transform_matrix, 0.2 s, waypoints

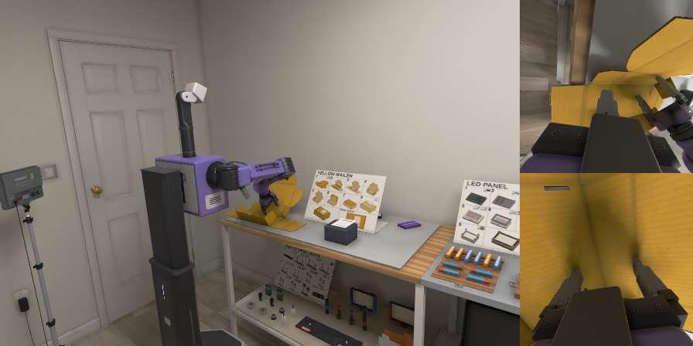R 578 -27 49, 50 8 -86, 87 1 50, 93. L 584 185 103, 17 -49 -86, 1 -87 49, 0. Base. Camera -808 -1257 655, 71 67 -20, 68 -73 -6
right matrix: -0.048 0.867 0.496 0.578 0.997 0.010 0.080 -0.027 0.065 0.498 -0.864 0.049; gripper: 0.093
left matrix: 0.985 0.009 0.171 0.584 0.092 -0.869 -0.486 0.185 0.145 0.494 -0.857 0.103; gripper: 0.000
base: 0.000 0.000 0.000

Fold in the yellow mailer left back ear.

right matrix: -0.048 0.864 0.501 0.578 0.997 0.007 0.082 -0.027 0.068 0.503 -0.862 0.042; gripper: 0.094
left matrix: 0.986 0.011 0.167 0.635 0.096 -0.855 -0.510 0.187 0.137 0.518 -0.844 0.085
